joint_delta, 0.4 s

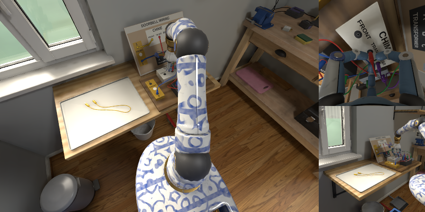R joints 19 46 3 72 -8 57 37, 621 -195 926, 6 -10 -99, 64 -76 12, 19, tips 0 -18 133, 15 9 132, -15 8 133. Torso joints 527. Base. Camera 7 124 1539, 51 -19 -84, -35 -94 0

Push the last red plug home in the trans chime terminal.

R520534515442522558474502t500500500i501501500m498502500 B500500500
